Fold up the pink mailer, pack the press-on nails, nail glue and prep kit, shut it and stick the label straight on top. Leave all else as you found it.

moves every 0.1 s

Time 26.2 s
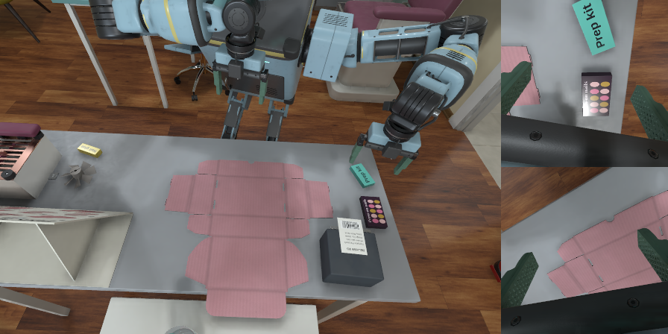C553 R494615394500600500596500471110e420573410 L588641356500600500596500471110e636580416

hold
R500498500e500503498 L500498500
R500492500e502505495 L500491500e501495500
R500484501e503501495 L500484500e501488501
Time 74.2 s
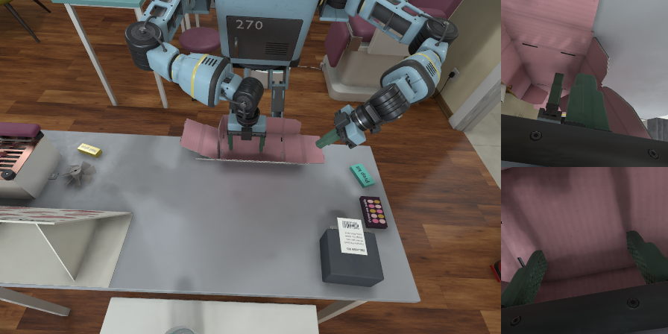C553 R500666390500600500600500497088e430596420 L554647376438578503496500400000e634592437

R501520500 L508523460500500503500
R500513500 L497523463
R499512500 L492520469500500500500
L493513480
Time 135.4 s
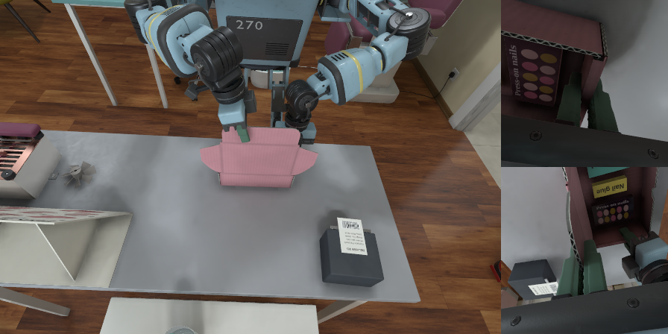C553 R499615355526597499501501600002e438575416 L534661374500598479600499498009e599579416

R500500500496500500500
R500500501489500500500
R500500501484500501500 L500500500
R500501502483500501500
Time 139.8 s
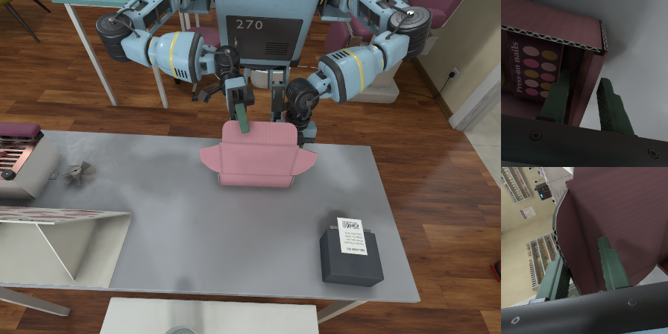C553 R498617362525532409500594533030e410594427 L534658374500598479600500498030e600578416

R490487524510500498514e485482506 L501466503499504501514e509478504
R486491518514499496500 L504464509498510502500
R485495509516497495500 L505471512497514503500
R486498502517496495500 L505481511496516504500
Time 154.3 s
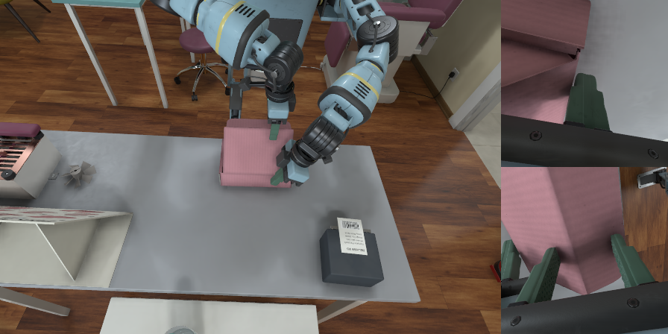C553 R518634382501600508501492600057e455559418 L519657352460592501498500400000e582583413

L500503503
hold
hold
R500503500495500500495 L502501501500499500500
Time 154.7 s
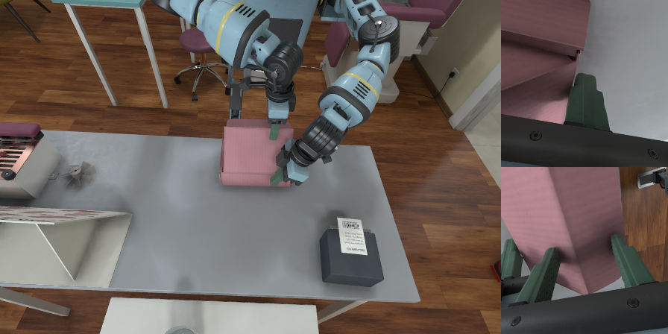C553 R518634382501600507501493600057e455559418 L519657352460591500498500400000e583583413

R501505501490499500500 L504501501
R501506501488499501500 L503501501500499500500
R501506501489499501495
R501505500489499500500e501485505 L501501500
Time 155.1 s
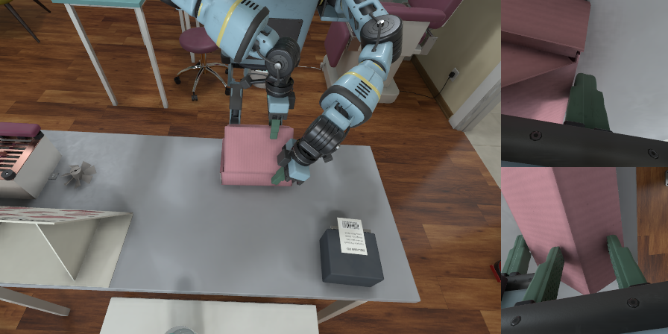C553 R519636383500599490500510599048e453555420 L520657353460591500499500400000e584582413

R500505500488500500500e503485505
R500505499488500500500
R500506498489500500495
R500505498489500500500
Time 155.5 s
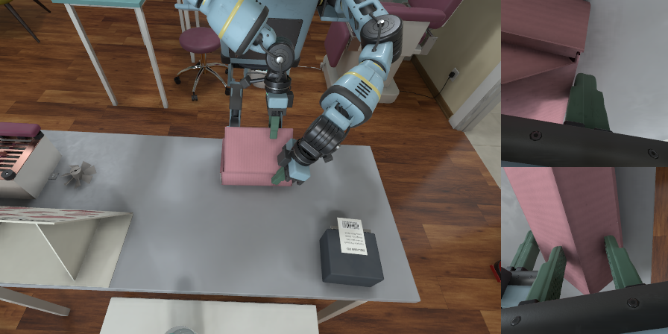C553 R518638383501596472500528596043e454549422 L520657353460591500499500400000e584582413

R500504497490500501497
R500504497490500501500
R500505497490500500493e505498501
R500506496488500501496e503503499
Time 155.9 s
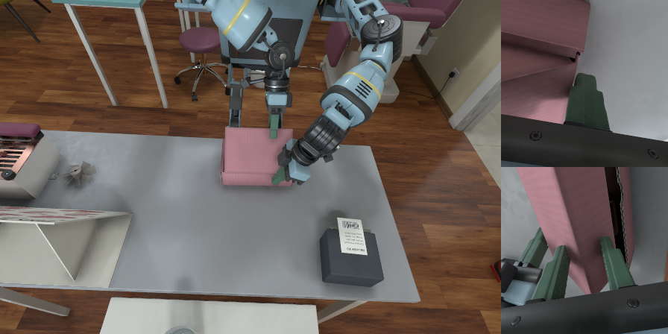C553 R519639382501590457500543590035e457546423 L521657353460591500500500400000e584582413

R500506496486500501500e503507497
R500504497491500500500
R500501497
R500501497499500500497
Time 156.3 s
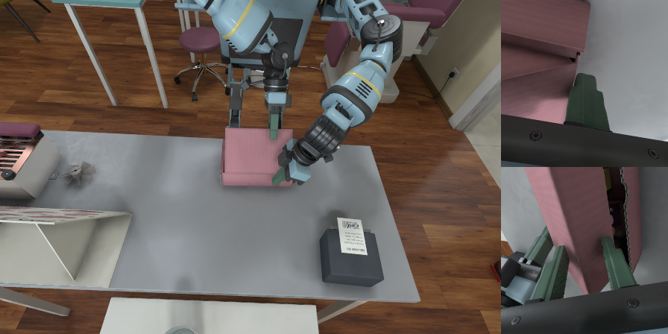C553 R519640382501586448500552586037e457548422 L521657353460592500499500400000e584582413

R500501497499500500496
hold
hold
hold
R500503499500500501500
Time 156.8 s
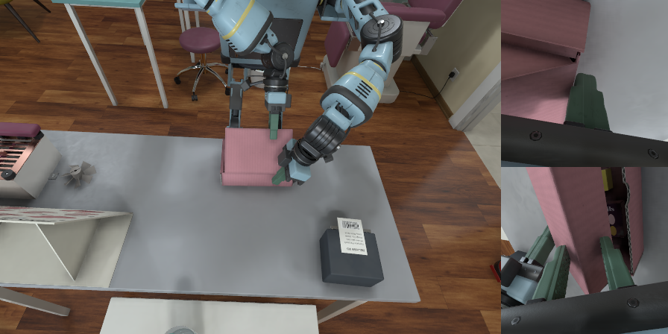C553 R519640381501585447500553585034e457548422 L521657353460592500499500400000e584582413

R501504500499499501500
R501507501497499500500
R501509502495499500500
R501509502495499500500
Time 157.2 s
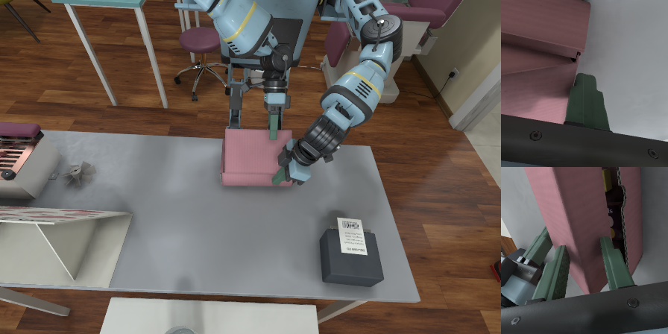C553 R519643383502582442499558582035e459548422 L521657353460592500499500400000e584582413

R501509502497500500500
R501509502499500500500
R501509503500500500497
R501507502502499500500
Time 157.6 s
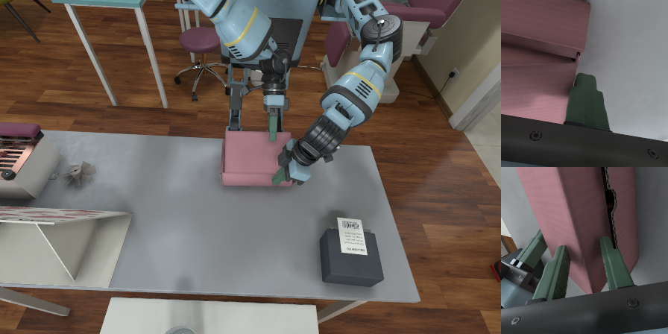C553 R519646384502581441499559581033e460550422 L521657353460592500499500400000e584582413

R501506503504499500512
R500509506507500500500
R500513508511500501511
R500513507515500501500
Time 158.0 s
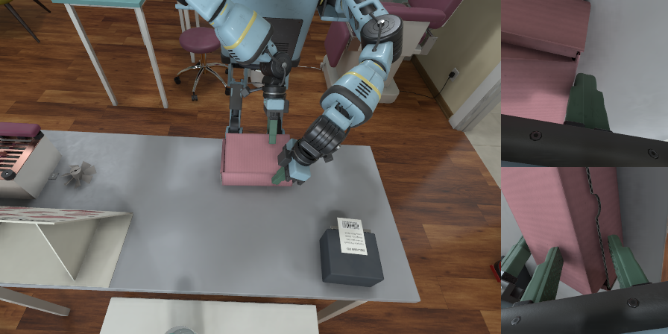C553 R519650387501587452498548587050e459553421 L520657353460592500499500400000e584582413

R500512506517500500500e495508497
R500511505517500499500
R500509504516500500500
R500507502510500500500
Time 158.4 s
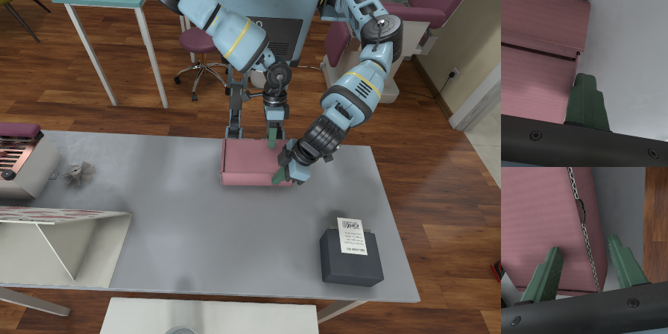C553 R519654388501596473498527596050e456557419 L520657353460592500499500400000e584582413

R500503501 L502499499
R499489500501500500500 L511491494
R496476498501500500538 L523481490
R487468491504500499500 L532471491499500500500e522481503
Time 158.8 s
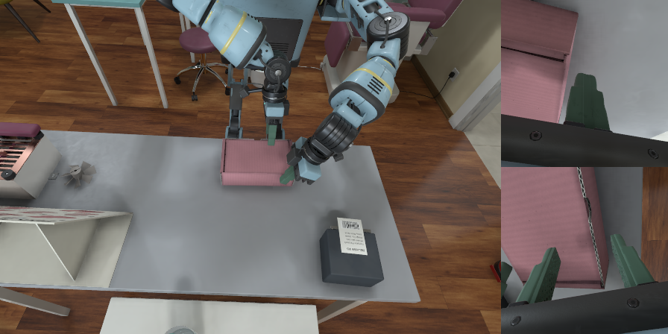C553 R518647388501597476498524597064e454556419 L527652350460591500500500400000e587580413

R477469486507500497500 L536468495498500499526e528476505
R469473481508500496500 L538468495494499498500e535473509
R466477479509499496500 L538474493488498497500e538472513
R465478478510499496500 L535482487480497495500
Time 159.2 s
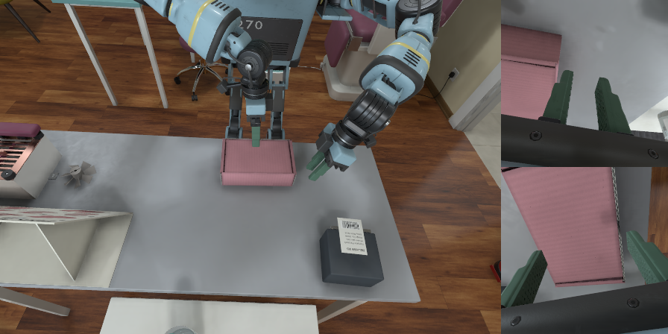C553 R504635379507599489498511599088e439555420 L544639347464592486502485401026e602569417

R467479479509499497500 L530491483475496493500
R471483482508500497500 L525497482473496492500e521482512
R477486486506500497500 L521497482473496493500
R487493492504500499500 L517498486478496495500
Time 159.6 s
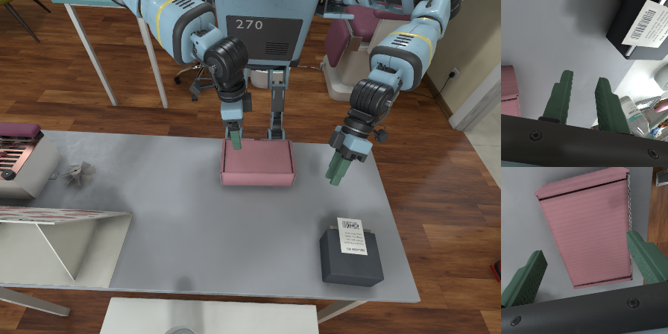C553 R493628371511599500498500600088e430558421 L555637340476582449503448415026e611559423

R496498498 L513498489483497496500
L512499491486498496500e506502502
Re501496501 L512499490486498496500e517518503
Re502495501 L515499488483497495500e523530504
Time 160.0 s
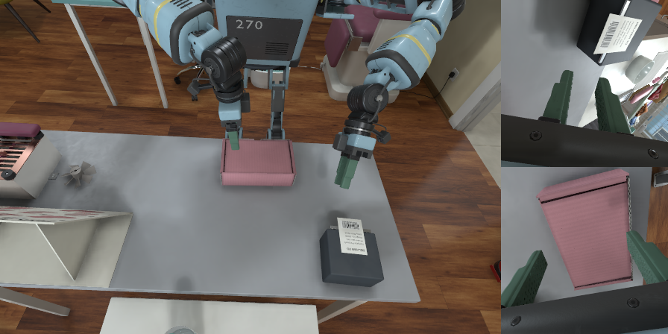C553 R492628371511599501498500600088e430557421 L560637336482570431501430429026e614559425

L516498487481497495500e524537505
L516498486480497495500e522542506
L519498484478497494500e519548507
L519497485478497494500
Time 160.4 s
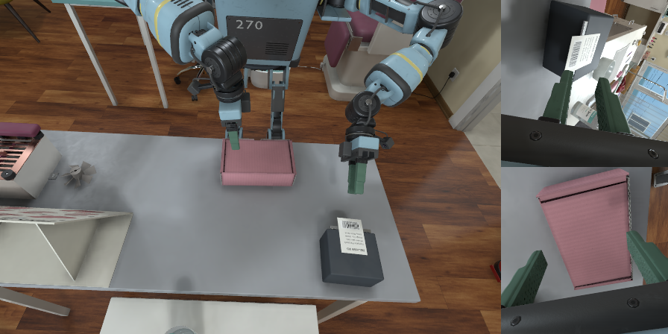C553 R492628371511599500498500600088e431557421 L568636330491547412497412453026e624577427

L512498491487498497500
L503498497495499499500
hold
hold
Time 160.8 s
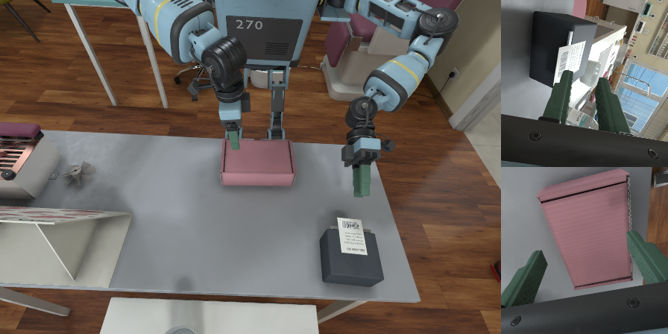C553 R492628371511599500498500600088e431557421 L570635329493540409496408460026e625583428

hold
L498509498494501501500
L495516496487501501500
L495519495484501502500
